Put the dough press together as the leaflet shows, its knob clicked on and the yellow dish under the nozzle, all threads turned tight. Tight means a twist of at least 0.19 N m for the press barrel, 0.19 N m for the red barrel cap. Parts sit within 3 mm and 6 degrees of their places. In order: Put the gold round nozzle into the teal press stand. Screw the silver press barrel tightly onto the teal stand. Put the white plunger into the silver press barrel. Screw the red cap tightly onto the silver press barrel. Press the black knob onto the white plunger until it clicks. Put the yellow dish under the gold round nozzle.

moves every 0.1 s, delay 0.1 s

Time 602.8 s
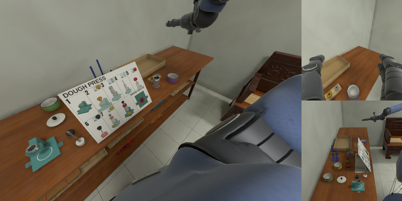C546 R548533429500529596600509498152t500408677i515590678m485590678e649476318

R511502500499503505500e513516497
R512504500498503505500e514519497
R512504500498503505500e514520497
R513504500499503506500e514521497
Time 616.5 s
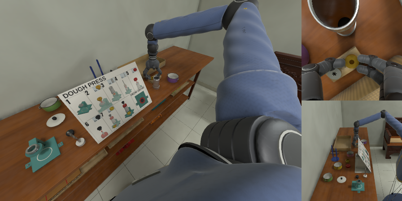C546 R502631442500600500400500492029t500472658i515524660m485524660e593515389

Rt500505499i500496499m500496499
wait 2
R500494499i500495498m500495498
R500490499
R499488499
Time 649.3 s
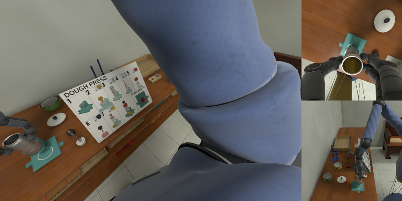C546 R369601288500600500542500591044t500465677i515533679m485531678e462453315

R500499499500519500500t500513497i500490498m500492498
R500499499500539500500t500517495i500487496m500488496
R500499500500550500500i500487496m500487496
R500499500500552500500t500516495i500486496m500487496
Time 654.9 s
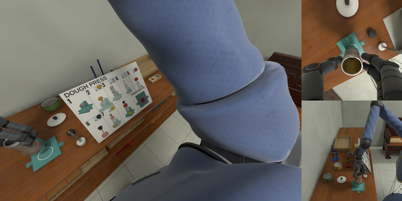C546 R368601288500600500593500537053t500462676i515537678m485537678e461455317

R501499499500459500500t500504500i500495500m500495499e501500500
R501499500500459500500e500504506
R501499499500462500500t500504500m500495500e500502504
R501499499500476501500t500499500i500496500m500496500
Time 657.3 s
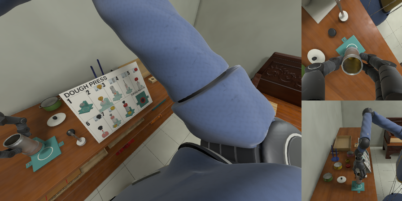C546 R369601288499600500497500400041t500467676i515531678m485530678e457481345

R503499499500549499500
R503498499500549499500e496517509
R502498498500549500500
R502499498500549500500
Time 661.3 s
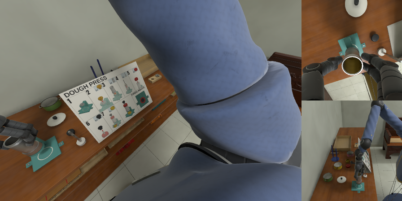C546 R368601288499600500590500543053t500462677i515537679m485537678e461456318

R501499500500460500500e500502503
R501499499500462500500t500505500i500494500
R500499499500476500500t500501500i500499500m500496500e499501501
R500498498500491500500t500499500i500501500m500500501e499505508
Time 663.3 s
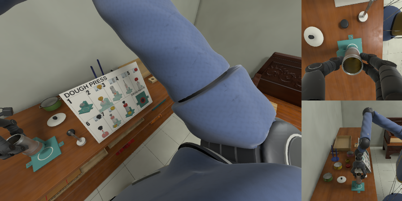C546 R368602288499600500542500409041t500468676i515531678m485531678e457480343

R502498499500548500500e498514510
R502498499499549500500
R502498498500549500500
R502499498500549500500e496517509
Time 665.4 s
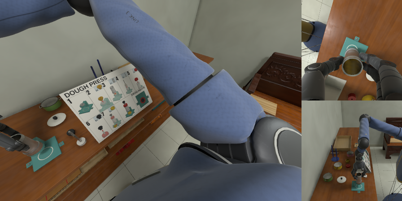C546 R369602287500600500409500542045t500466676i515530677m485536678e454496352

Rt500498500m500503500
Ri500500499m500500499
Rm500499500
hold
Ri500498499
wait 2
R501489499e505485495
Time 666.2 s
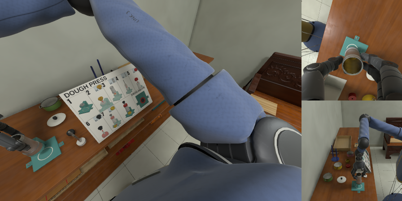C546 R369602287500600500410500543049t500464676i515533677m485538678e454496352

R501480499i500497500e510469489
R501474498500499501500e513463486
R502472498500498502500e516465488
R507470500502496507500e524470499
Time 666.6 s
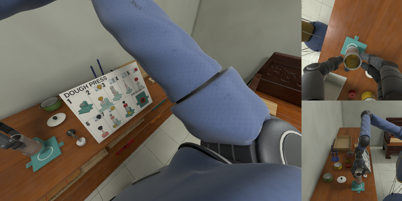C546 R369593287499600500409499542049t500464676i515533677m485538678e459481346

R514471502504492511500t500504501i500502501m500495500e533476512
R526478506504490512500t500504500m500488500e540483522
R536487508504489512500t500505500i500504501e545489528
R544496510505487509500t500505500m500494500e546493529
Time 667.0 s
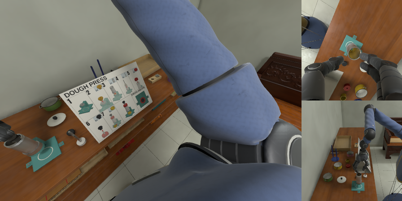C546 R377583289483598505406483530043t500467677i515533678m485531678e476472354

R549501510505486505500t500505500m500496500e543495526
R550503510506486501500t500501500i500498500e539494520
R548504511507486499500t500504498i500494499m500494498e534493514
R542509511508487497500t500501500i500495500m500499500e524495509
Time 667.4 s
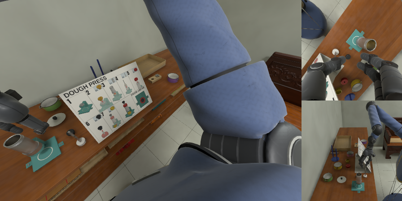C546 R398583294474596509404473508036t500471677i515534678m485526678e493468362

R535515510509489497500i500496500e513497504
R520523509509491498500t500500501i500496501e498502501
R507526507508492499500t500499500i500500501m500501500e487506499
R500520504506494500500t500505499i500498500m500497499
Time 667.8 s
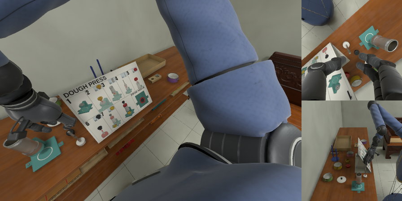C546 R410592300474595517404476489032t500473677i515528678m485525678e493468363

R498512502504497500500t500501500i500498500m500501500
R499504500502499500500
Rt500498501i500498500
hold
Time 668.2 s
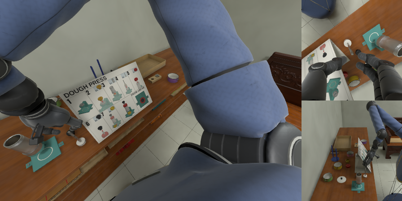C546 R410597301473594520404476483029t500474676i515526678m485525678e491469362

Rt500499500
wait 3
R499500498
hold
hold
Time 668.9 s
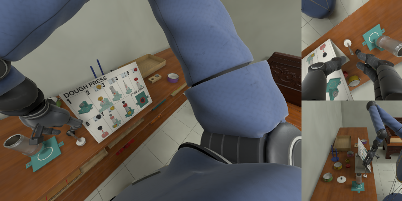C546 R410597301473594520404476483030t500473676i515526678m485525678e490470362

hold
R497508499t500505500i500495500m500495500
R495517501
R493522503t500505500i500495500m500495500
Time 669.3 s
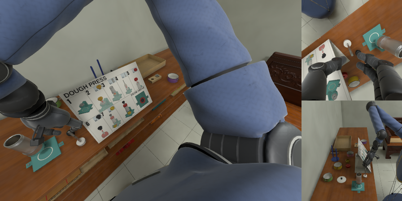C546 R409599301473594520404476483026t500475676i515524678m485524678e489471362

R493521503t500501500i500499500m500499500
R495515502t500505499i500496499m500496499
R497509501t500502499i500498499m500498499e496506501
R499504499t500506498i500495498m500495498
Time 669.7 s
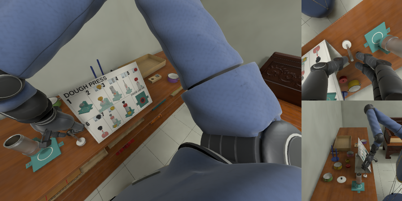C546 R407608303473594520404476483016t500480676i515519678m485519678e484477364

Rt500501500i500499500m500499500
Rt500504499i500497499m500497499
Rt500500501i500500501m500500501
Rt500502501i500497501m500498501
Rm500498501
Rt500503501i500496501m500496501
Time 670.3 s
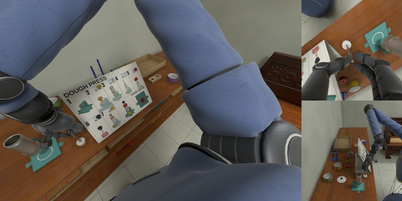C546 R407608303473594520404476483011t500483676i515516678m485517678e484477364

Rt500504500i500495500m500496500
Rt500504500i500495500m500495500
Rt500505500i500494500m500495500
Rt500499500i500499500m500495500
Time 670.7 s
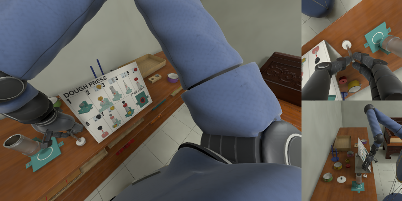C546 R407608303473594520404476483002t500487677i515512679m485511678e484477364

Rt500501500i500498499m500499500
Rt500505497i500495497m500498498
Rt500511495i500492496m500495497
Rt500512495i500490496m500493497
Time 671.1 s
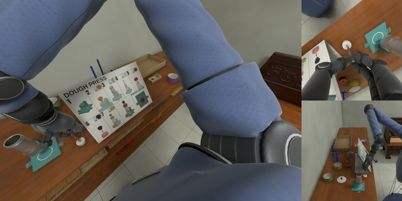C546 R407608303473594520404476483000t500488676i515511678m485508677e484477364

Rm500495498
hold
Ri500489496m500498499
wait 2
R499490499501499500500
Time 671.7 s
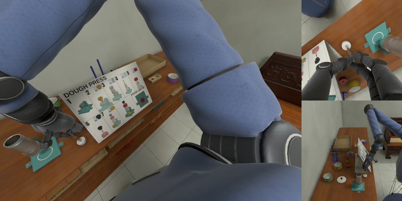C546 R407608303473594520404476483000t500490676i515512678m485504675e484477364

R499479499501498500500
R499466498500496500500
R498455498500493500500e530480501
R495448498500491500500e533477499
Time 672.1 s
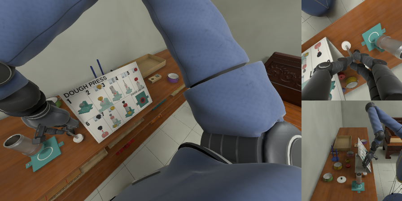C546 R406595303471594519406476477000t500490676i515512678m485504675e492470363

R491446496500490500500e530479497
R484448493500490500500e520482494
R476452490500490500500e510484490
R467460487500490500500e497488487
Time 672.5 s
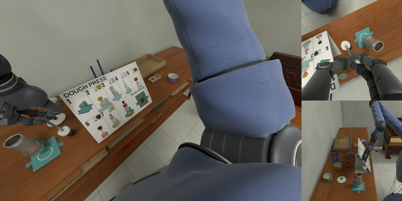C546 R399573300469594514410476463000t500490676i515512678m485504675e501461359

R460466484500490500500i500488495e486492485
R457469483500490500500e481494483
R456471483500490500500e480494482
R459475484500491501500
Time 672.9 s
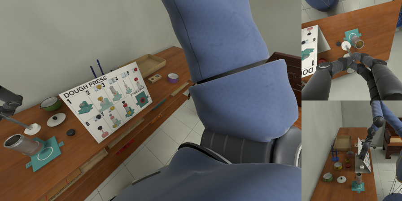C546 R383560294468594510416477451000t500490676i515512678m485504675e496458353

R463483485500492501500
R472501489500493501500
R482517493500494501500
R492519497500496501500
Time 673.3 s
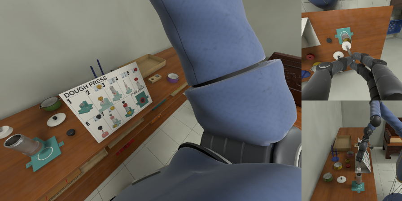C546 R369558289467594505423477441000t500490676i515512678m485504675e484459348

R498512498e496506503
R501505498501499501500
hold
hold
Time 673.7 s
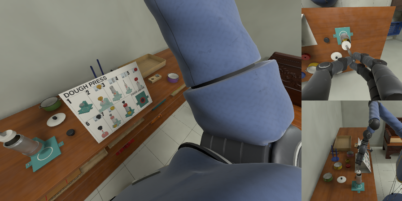C546 R368562289466594505424476439000t500490676i515512678m485504675e483460348

hold
hold
hold
R500502499497500501500
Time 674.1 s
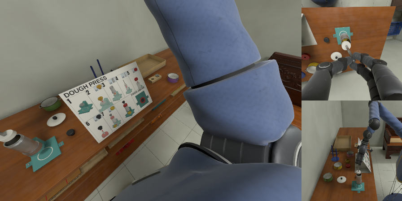C546 R368562289466594505424476439000t500490676i515512678m485504675e483460348

R501505500495500501500
R501506503494500502500
R501505502495500502500
R501506499497500501500
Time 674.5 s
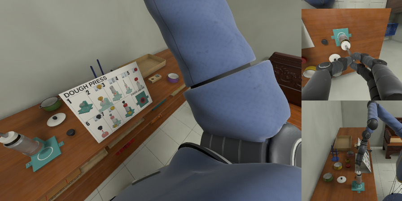C546 R368565290464593498425469441000t500490676i515512678m485504675e486466355

R500506498
R499507498
R500509499
R500512499
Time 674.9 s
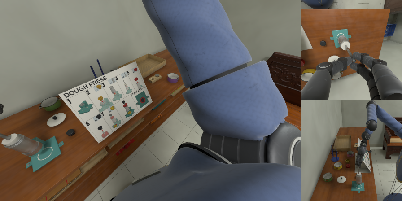C546 R368567289464593497425469442000t500490676i515512678m485504675e485468357

R500516499
R500519499e494509504
R499520499e494509504
R499519498e494511505
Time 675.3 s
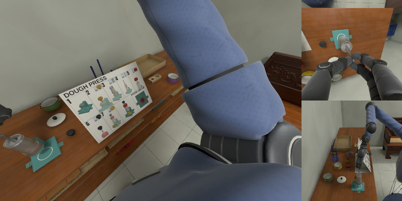C546 R368575290464593497425469442000t500490676i515512678m485504675e483472358

R500518498t500508497i500487495e494511505
R500516498e494509504
R500514498e495508504
R500512498e496508503
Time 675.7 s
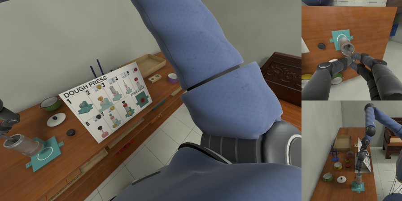C546 R368581290464593497425469442000t500490676i515512678m485504675e481474359

R500509498e497507503
R500507498e497505502
R500505498
hold
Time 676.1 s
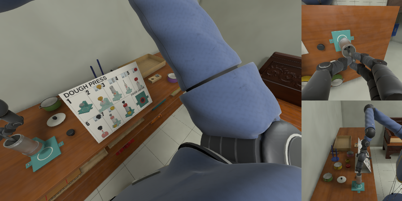C546 R368585290464593497425469442000t500490676i515512678m485504675e479476360

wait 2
Rt500504498i500493497m500499499
Rt500501500i500499500m500499500
Rt500498500i500501500m500502500
Rt500497500i500503500m500503500
Rt500496500i500503500m500505500
Rt500491500i500508499m500510501
Rt500489500i500510499m500514502
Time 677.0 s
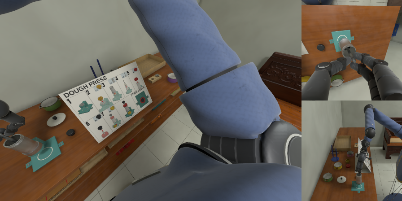C546 R368585289464593497425469442003t500486676i515515679m485507675e479476360

Ri500507499m500512502
Ri500503500m500509501
Rm500504501
Rm500502501
